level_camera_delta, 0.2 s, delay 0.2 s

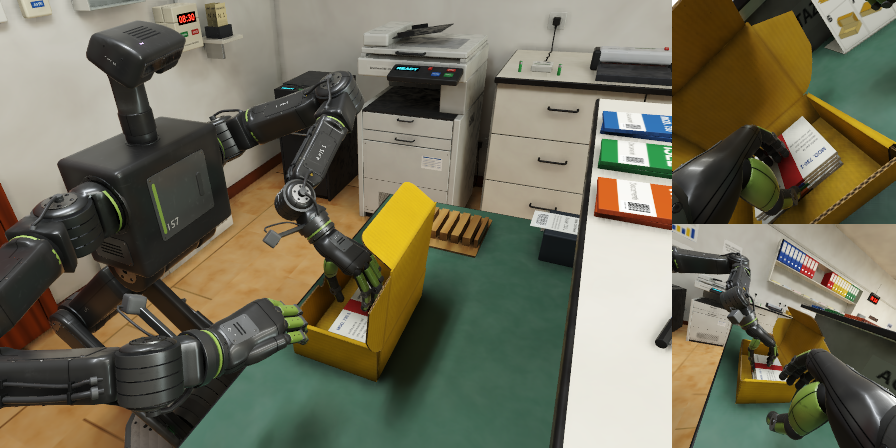R -122 503 510, 13 85 51, 75 -42 51, 47, tips 15 16 124, 21 78 126, 4 78 125, -13 78 122, -27 81 109. L 4 599 703, 12 99 -8, -83 14 54, 43, tips 15 -17 124, 21 -76 126, 4 -76 125, -13 -76 122, -28 -78 109. Base. Camera 1460, -2 52 85, 100 5 0

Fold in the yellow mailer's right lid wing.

R545490479498507495505t500497500i500503500m500502500r500503500l500502500 L502512505504500505499t500500500i500500500m500500500r500500500l500500500 B500500500
